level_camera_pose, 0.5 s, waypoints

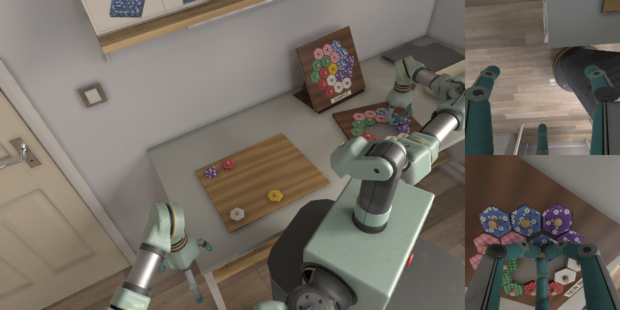R 550 942 1078, 0 100 0, 16 0 -99, 8, tips 0 -12 132, 10 6 132, -10 6 133. L -228 822 410, 0 100 0, 62 0 79, 142, tips 0 82 147, 71 -41 147, -71 -41 147. Base. Camera 1781, -10 70 71, 99 14 0
R638735519500600500516500401008t500500500i500500500m500500500 L443706353500600500562500579142t500500500i500500500m500500500 B500500500

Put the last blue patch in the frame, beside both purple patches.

R637739519500600500516500401000t500505497i494497496m507495495
